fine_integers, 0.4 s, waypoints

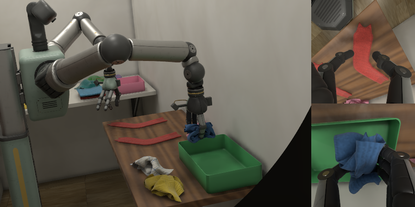R 558 -457 126, 1 -1 -100, 6 100 -1, 25, tips 0 -21 144, 23 18 147, 0 21 147, -23 19 146. L 367 189 108, 0 -1 -100, 72 69 0, 36, tips 0 28 145, 23 -102 129, 0 -26 147, -23 -103 129. Base. Camera -3 -1859 686, 27 92 -27, 95 -30 -9
55815,-45749,12555,960,31339,-119,2458,0,-2118,14444,2303,1839,14658,0,2110,14683,-2303,1856,14647,36703,18871,10808,12275,28864,-64,3590,0,2770,14509,2303,-10239,12891,0,-2590,14667,-2303,-10283,12902,0,0,0

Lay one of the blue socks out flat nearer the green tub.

57280,-59076,11759,1199,31285,-1050,2473,0,-2129,14448,2303,1886,14693,0,2112,14689,-2303,1835,14649,36696,18838,10814,12272,28862,-84,3578,0,2729,14472,2303,-10247,12882,0,-2627,14675,-2303,-10238,12957,7,8,0
